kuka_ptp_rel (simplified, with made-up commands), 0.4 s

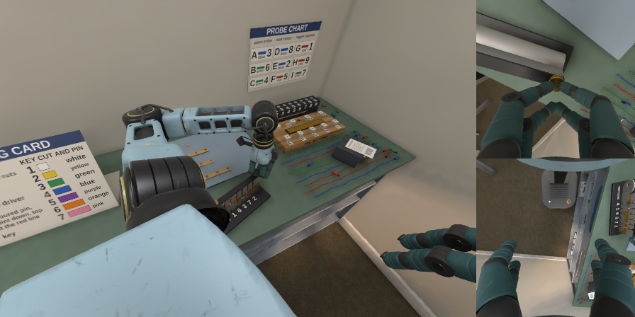R joints 128 29 -82 115 132 -98 2, 281 -44 406, 0 0 -100, 0 100 0, 112, tips 19 -66 131, 19 66 131, -19 66 131, -19 -66 131. L joints -21 76 18 128 -100 91 60, 355 347 144, 4 -7 -100, 89 45 1, 6, tips 18 12 128, 19 -10 128, -19 -4 130, -19 5 130. Torso joints 768. Base. Head 59 47. Camera 92 68 618, 35 59 -73, 86 -51 0

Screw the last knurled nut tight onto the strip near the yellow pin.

R: PTP_REL {A1 -0.04, A2 0.07, A3 -0.01, A4 -0.04, A5 -0.03, A6 -0.04, A7 -0.09}
L: PTP_REL {A1 -1.46, A2 2.15, A3 0.72, A4 -0.10, A5 2.63, A6 2.12, A7 -48.90}
L: GRIP(0.0)
L: SET_thumb({thumb_x -0.1, thumb_y 0.9, thumb_z 1.3})
L: SET_index({index_x 0.0, index_y -1.6, index_z 1.4})
L: SET_ring({ring_x 0.0, ring_y 0.0, ring_z 0.2})
